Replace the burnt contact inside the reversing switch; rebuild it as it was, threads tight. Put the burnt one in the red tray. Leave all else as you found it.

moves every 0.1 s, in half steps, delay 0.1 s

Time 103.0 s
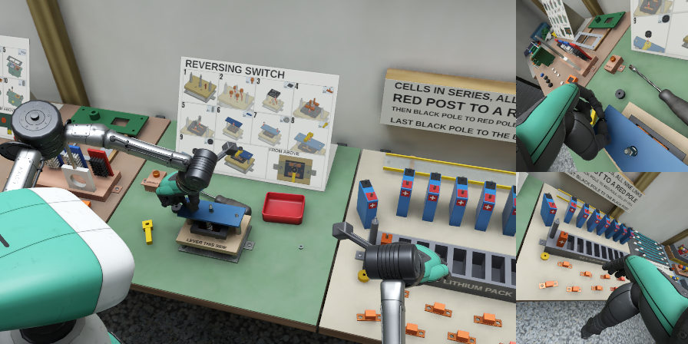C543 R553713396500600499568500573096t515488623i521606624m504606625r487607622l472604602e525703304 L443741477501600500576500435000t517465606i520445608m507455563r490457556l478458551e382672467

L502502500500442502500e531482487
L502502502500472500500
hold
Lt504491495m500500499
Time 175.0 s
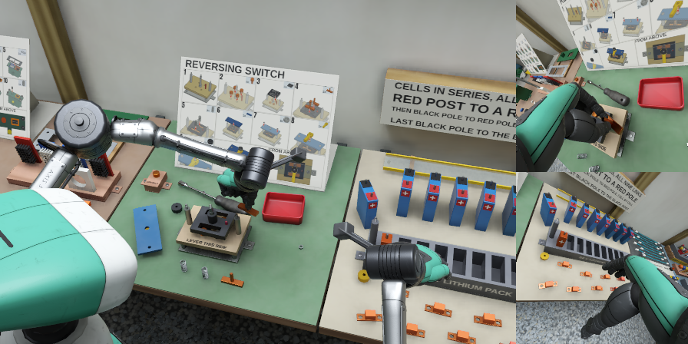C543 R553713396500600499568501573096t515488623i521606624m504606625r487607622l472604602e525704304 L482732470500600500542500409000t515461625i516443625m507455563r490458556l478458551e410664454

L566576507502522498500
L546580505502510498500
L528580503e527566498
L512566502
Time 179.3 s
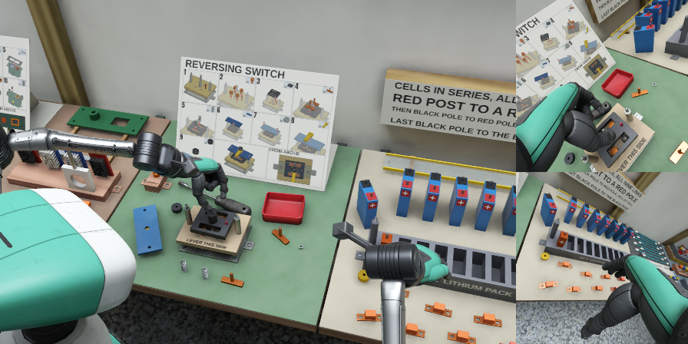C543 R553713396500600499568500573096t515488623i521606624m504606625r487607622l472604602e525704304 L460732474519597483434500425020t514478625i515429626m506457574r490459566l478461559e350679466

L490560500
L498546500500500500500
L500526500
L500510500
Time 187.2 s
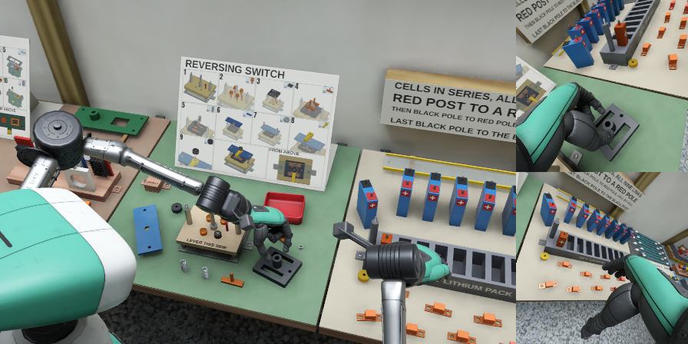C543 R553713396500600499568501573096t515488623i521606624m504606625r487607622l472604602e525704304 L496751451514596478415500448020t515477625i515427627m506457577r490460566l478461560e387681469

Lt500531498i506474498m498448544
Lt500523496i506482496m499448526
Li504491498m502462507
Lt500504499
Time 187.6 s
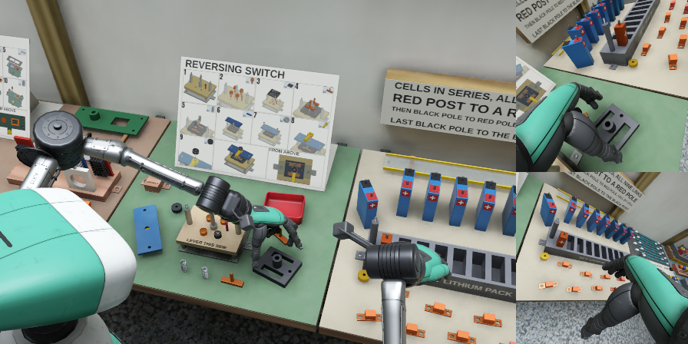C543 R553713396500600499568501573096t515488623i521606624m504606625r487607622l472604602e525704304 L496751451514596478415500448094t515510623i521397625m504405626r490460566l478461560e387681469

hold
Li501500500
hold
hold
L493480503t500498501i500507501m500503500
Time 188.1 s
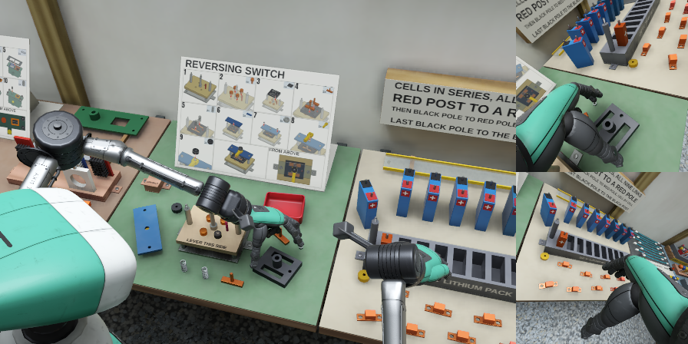C543 R553713396500600499568501573096t515488623i521606624m504606625r487607622l472604602e525704304 L496751451514596477415500448096t515512623i524394624m506394625r490460566l478461560e387681469

L487462506500502500500t500492501i500512501m500509500
L482460509502520498500t500488501i500515501m500512500
L478472511503542496500t500487501i500513500m500512500
L476482512505558495500i500512500m500512500
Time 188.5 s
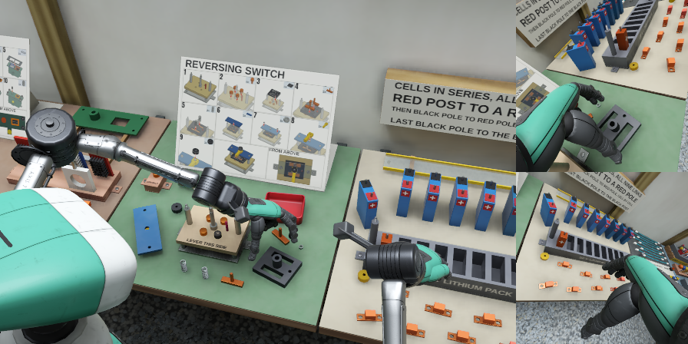C543 R553713396500600499568500573096t515488623i521606624m504606625r487607622l472604602e525704304 L493745451513597477412501452087t515506624i524407625m506403625r490460566l478461560e384679469

L478488513505566493500i500512500m500512500
L473488514507572493500t500497498i500512500m500512500
L469484515507574493500t500492499i500512500m500512500
L465482517507576493500t500490500i500512500m500512500e497536504
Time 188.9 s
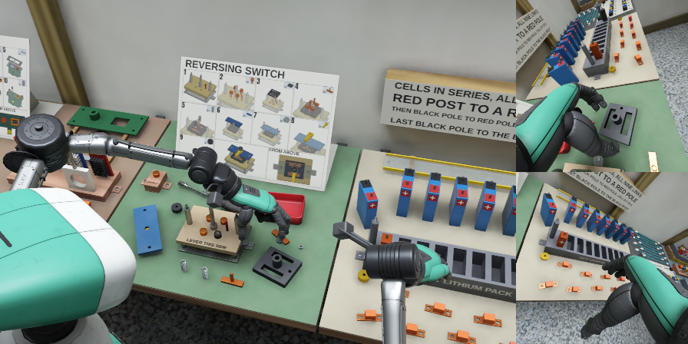C543 R553713396500600499568501573096t515488623i521606624m504606625r487607622l472604602e525704304 L489743454507597476401504489063t515496625i524420625m506416625r490460566l478461560e377685471

L465482515505576493500t500488500i500505500m500512500e510528502
L465482515505576493500t500489500i500504500m500505500e522522500
L465482515507576495500t500489500m500505500e533514497
L465482515507578495500t500496500i500501500m500501500e541506497
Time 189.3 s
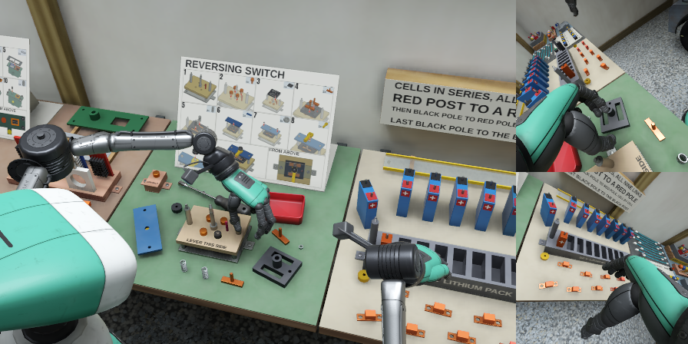C543 R553713396500600499568500573096t515488623i521606624m504606625r487607622l472604602e525704304 L481739457500598479409509541038t515484625i524432625m506431625r490460566l478461560e378692471

L465484515507578495500t500497499i500504499m500505499r500500499l501500499e545502495
L470488511507576495500t500499500i500501500m500501500r499500500l501500500e552500492
L478486509507576495500t500495500r499500500e557494487
L481492505509576495500r500500501e561494486
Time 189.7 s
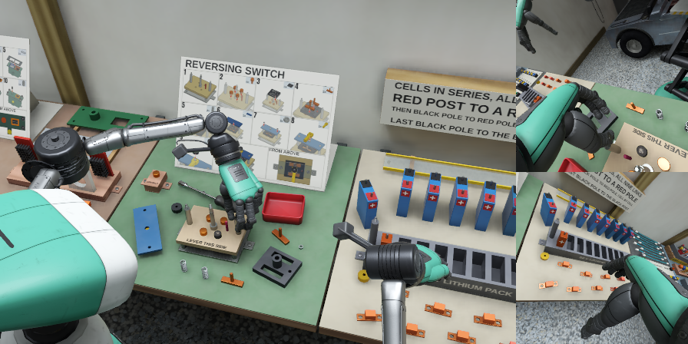C543 R553713397500600499568500573096t515488623i521606624m504606625r487607622l472604602e525704305 L473735461494599486450509586026t515477624i524436625m506435625r490460566l479461559e386693470

L483496505509574495500i500501500m500501500r501500500e557494485
L483496507509574495500i500499500m500499500e554490482
L483498507509572497500i500499500e546490481
L470508511507558497500m500499500e517494493
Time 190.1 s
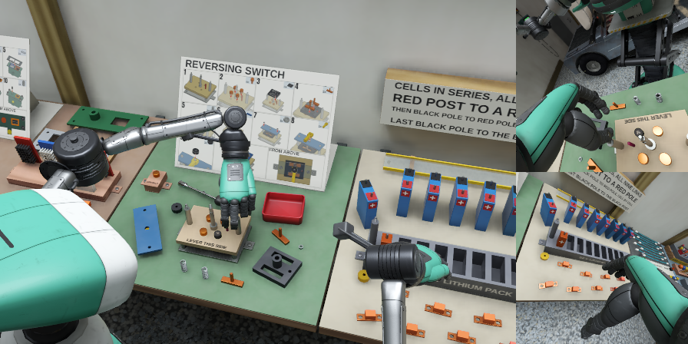C543 R553713396500600499568500573096t515488623i521606624m504606625r487607622l472604602e525704305 L470734462494600493494507600023t515473624i524435625m506435625r490460566l479461560e397692467

L456524519504540499500
L460544520504520501500
L473562514502508500500
L489558504
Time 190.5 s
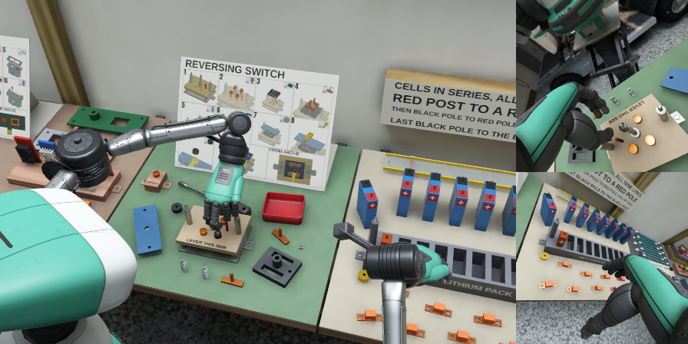C543 R553713396500600499568501573096t515488623i521606624m504606625r487607622l472604602e525704304 L462739466494600499531503595024t515473624i524434625m506434625r491460566l479461560e397692467

L496540501
L500518498
hold
hold
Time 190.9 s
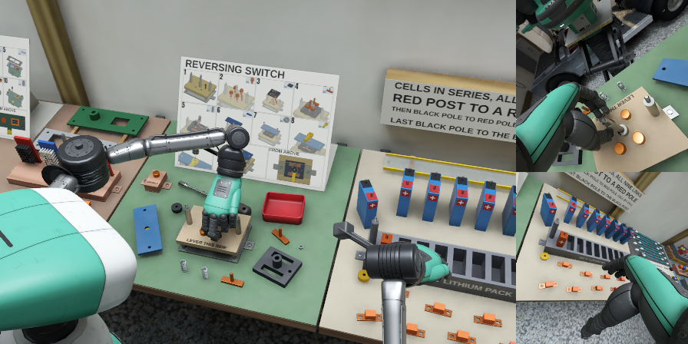C543 R553713396500600499568501573096t515488623i521606624m504606625r487607622l472604602e525704304 L461748466494600499532503595024t515473624i524434625m506434625r491460566l479461560e396697468

L500500500
hold
L500508500
L500514500
L498520500
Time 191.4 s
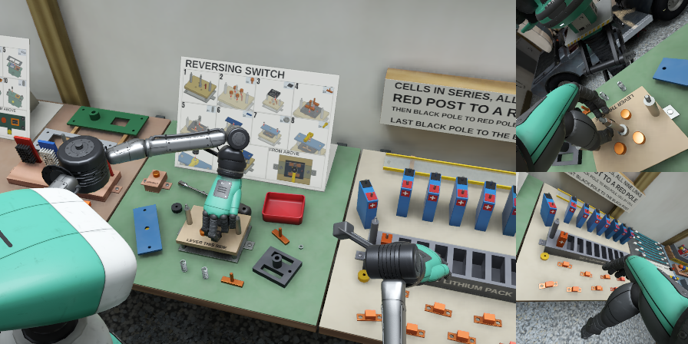C543 R553713396500600499568501573096t515488623i521606624m504606625r487607622l472604602e525704304 L461748466494600499532503595024t515473624i524434625m506434625r491460566l479461560e396697468

L498518500
L498512500
L500504500
hold
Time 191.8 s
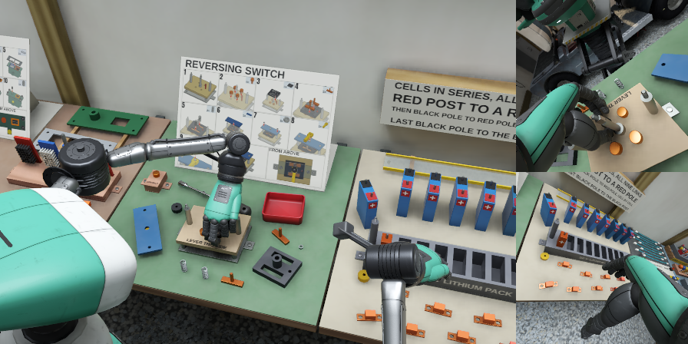C543 R553713396500600499568501573096t515488623i521606624m504606625r487607622l472604602e525704304 L461752466494600499532503595024t515473624i524434625m506434625r491460566l479461560e396698467

hold
Lt500495500i500505500m500505500
hold
L500502500i500506500m500505500
Lt500495500i500506500m500505500
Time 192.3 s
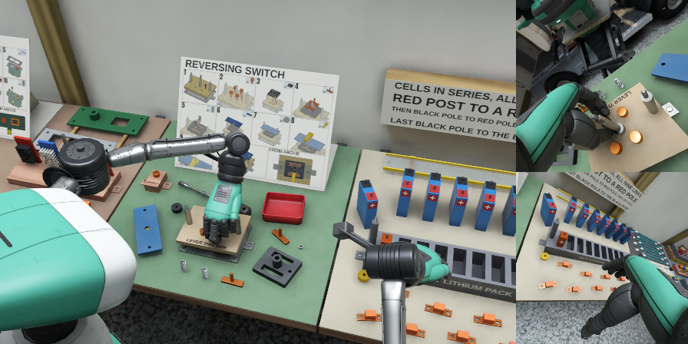C543 R553713396500600499568501573096t515488623i521606624m504606625r487607622l472604602e525704304 L461752466494600499532502595018t515470624i524438626m506437625r491460566l479461560e396698467

Li500506500m500505500
Lt499499500i500506500m500505500
Lt500490497i499505498m500504498r499500499l500500499
Lt501479493i498508496m500508496r500500497l500500498
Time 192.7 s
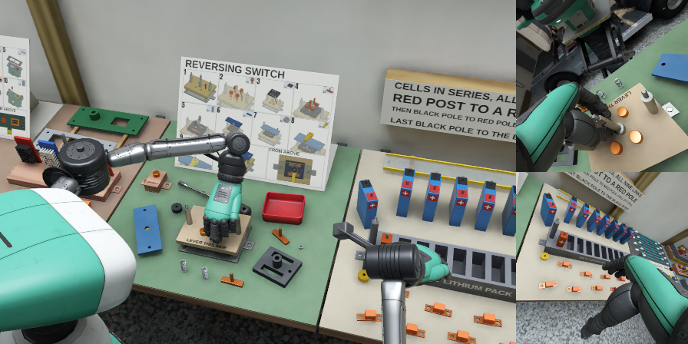C543 R553713396500600499568500573096t515488623i521606624m504606625r487607622l472604602e525704304 L461752466494600499532503595012t516469625i525443626m506442626r491460566l479461560e396698467

Lt503469487i497512494m499511493r500500497l500500497
Lt503471488r500500497
Li497514494m499513493r500500497l501499497
Lm500513494r500500497
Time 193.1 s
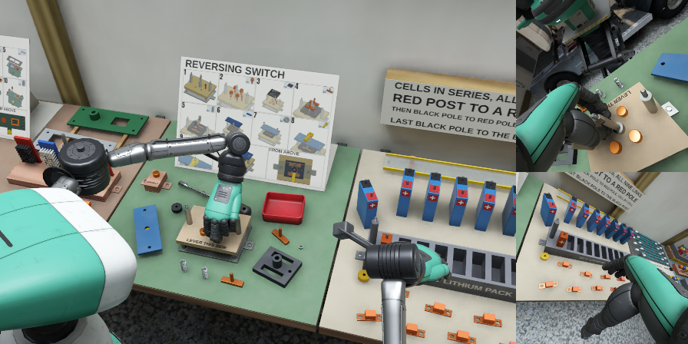C543 R553713396500600499568501573096t515488623i521606624m504606625r487607622l472604602e525704304 L461752467494600499532502595008t516466624i524443625m505443625r490460563l479461557e396698467

Lr500500497l501499498
Lr500500497l500500498
hold
Lt502472488r500499498l500500498
hold
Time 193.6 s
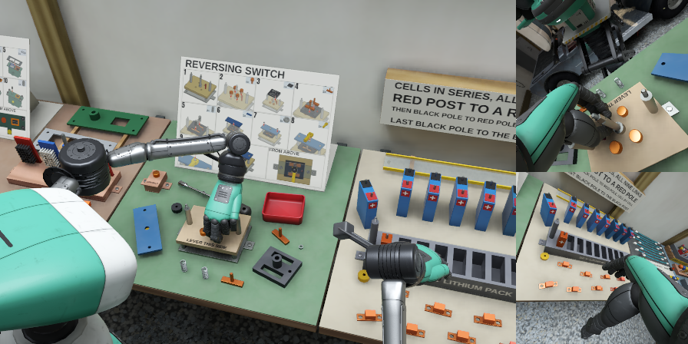C543 R553713396500600499568501573096t515488623i521606624m504606625r487607622l472604602e525704304 L461752466495600499532503595008t516466624i525444625m505443625r491460558l479460553e396698467

hold
L498500498r499499499l500499499
L498498500
hold
L498496498i495514494r500499499l500499499
L498494498
L498492500e500490500
L500490498
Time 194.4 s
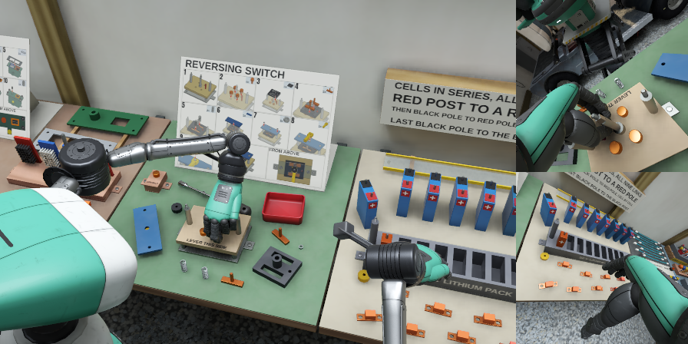C543 R553713397500600499568501573096t515488623i521606624m504606625r487607622l472604602e525704304 L461752466494600499532503595008t516466624i523443625m505443625r490458556l478458551e396698467

L500488498
L500488498
L500486498
L500486498
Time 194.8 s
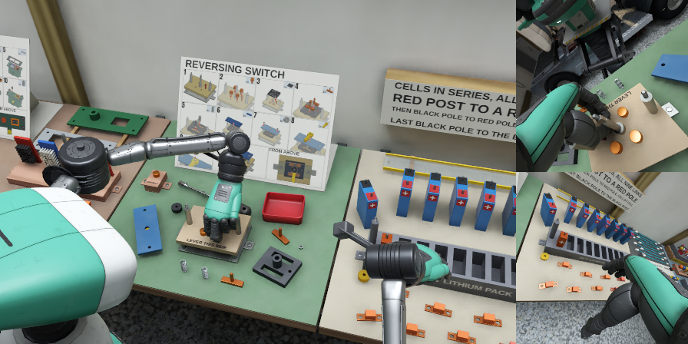C543 R553713397500600499568501573096t515488623i521606624m504606625r487607622l472604602e525704304 L461751467494600499532503595008t515466624i523443625m505442625r490458556l478458551e396697467

L498486498
L498488498
L500482498
L500482498
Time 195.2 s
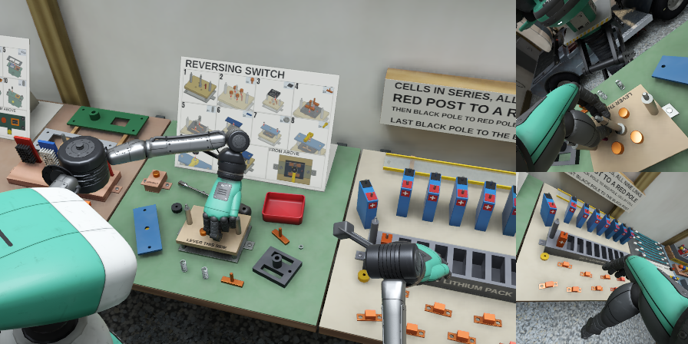C543 R553713397500600499568501573096t515488623i521606624m504606625r487607622l472604602e525703304 L461750466494600499532503595008t515466624i523443625m505442625r490458556l478458551e396697468

L500484498
L498488498
L500486498
L500484500
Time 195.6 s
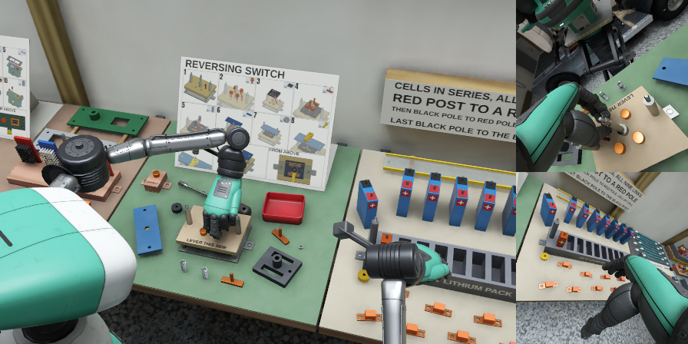C543 R553713397500600499568501573096t515488623i521606624m504606625r487607622l472604602e525703304 L461748466494600499532503595008t515466624i523443625m505442625r490458556l478458551e396696468

L498482500
L498484500
L498490500
L500492500
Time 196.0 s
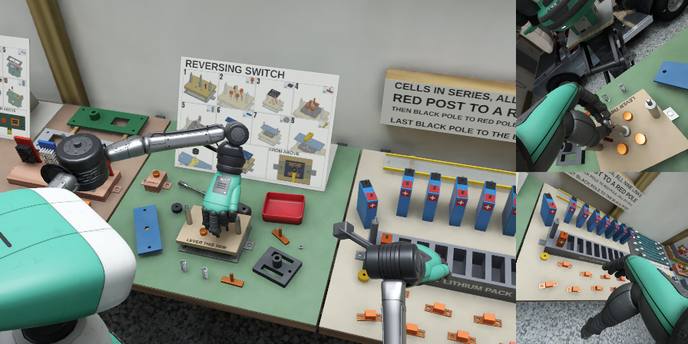C543 R553713396500600499568500573096t515488623i521606624m504606625r487607622l472604602e525703304 L461745466494600499532503595008t515466624i523443625m505442625r490458556l478458551e396695468

hold
hold
Lt502473489r500499500
hold
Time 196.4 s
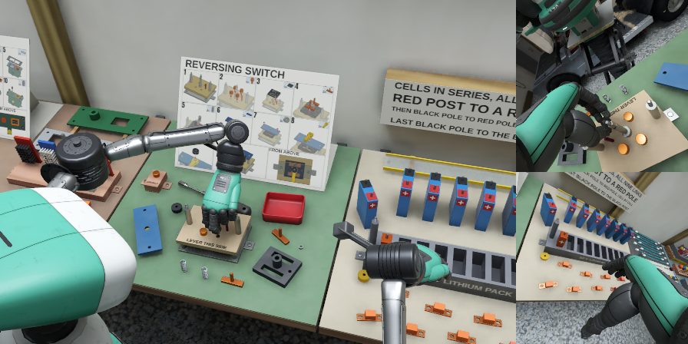C543 R553713396500600499568501573096t515488623i521606624m504606625r487607622l472604602e525704304 L461744466494600499532503595008t515466624i523443625m505442625r490458556l478458551e396695468

hold
L502480500t503476491i498514495
L508460503t502479493i499512496m500511495
L526450516500498500500t502482494i499511496m501509495
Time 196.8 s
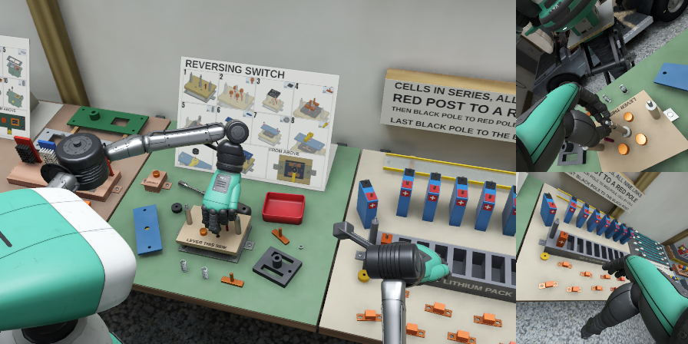C543 R553713396500600499568501573096t515488623i521606624m504606625r487607622l472604602e525704304 L461743466494600499532503595008t515466624i523443625m505442625r490457556l478458551e396694468

L542450527502492500500t501484495i498509497m501508496
L541466525502468500500t501485495e533478487
L529486519504444501500t501486495i498507497m499507496
L521500520502430500500t502487496m499507497
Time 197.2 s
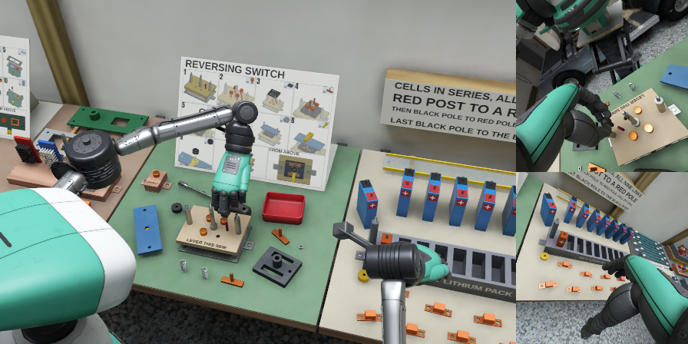C543 R553713396500600499568501573096t515488623i521606624m504606625r487607622l472604602e525704304 L468733470494600499523503597009t514467624i524444626m507442625r490457556l478458551e404690465

L525502522498428498500
L536504528500428498500
L547508532502428500500t502488497e489500504
L553508535500428498500i498506498e491498505
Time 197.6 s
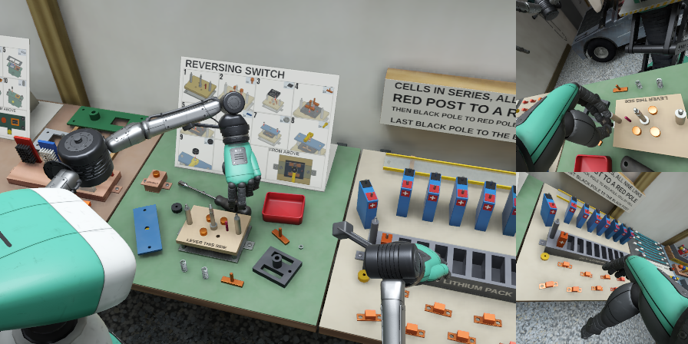C543 R553713397500600499568500573096t515488623i521606624m504606625r487607622l472604602e525704304 L473734475495600497474502596009t514467624i524444625m506442625r490457556l478458551e399691467

L553508535501428496500e487500506
L551508537500428498500e487502504
L551510537502428500500e491498503
L549510536502428498500e487496504
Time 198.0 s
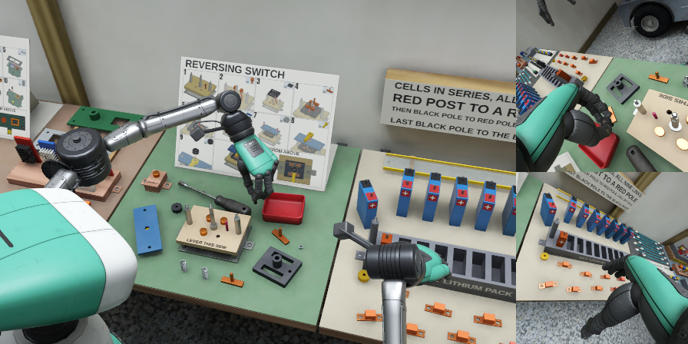C543 R553713396500600499568500573096t515488623i521606624m504606625r487607622l472604602e525704304 L485736482497600494430502571009t515467625i524443625m506442625r490457556l478458551e397691467

L547508532501428496500e481494505
L535506524500428498500e474488508
L524508516500432500500e474484508
L527524519502454498500e498494500
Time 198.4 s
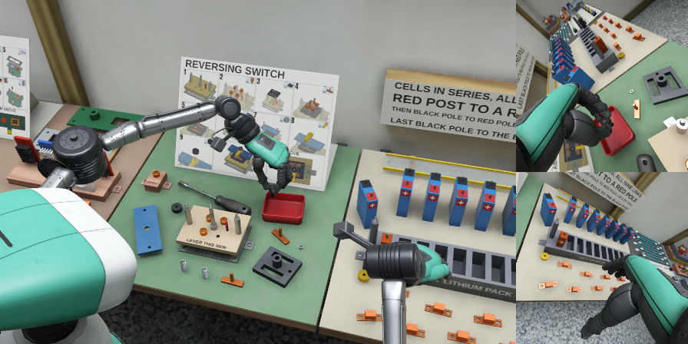C543 R553713396500600499568501573096t515488623i521606624m504606625r487607622l472604602e525704304 L494737489500600494404501528009t515467625i524443625m506442625r490457556l478458551e395690468

L535544522503478496500t503488496
L528552517
L513546508
L502524502
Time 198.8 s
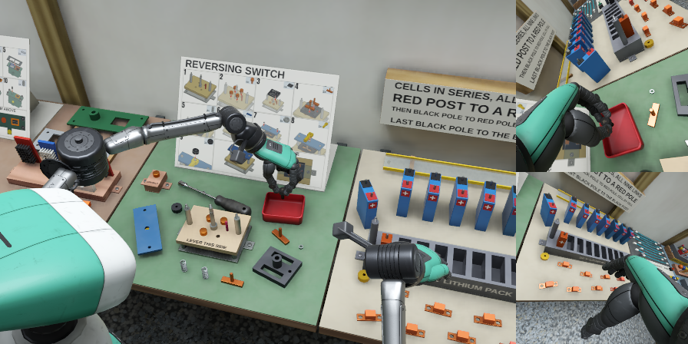C543 R553713396500600499568501573096t515488623i521606624m504606625r487607622l472604602e525704304 L500745492502600494400502506009t515467625i524443626m506442625r490457556l478458551e398692467

hold
hold
hold
L500514500i498507497m500506497
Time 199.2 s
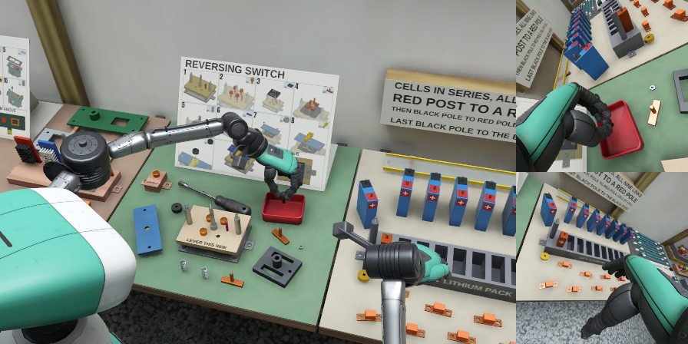C543 R553713396500600499568500573096t515488623i521606624m504606625r487607622l472604602e525704304 L500748493502600495400502506009t516467624i524443626m506442625r490457556l478458551e398693467

L500528500502500498500
L500534498
L498530498
L498522498
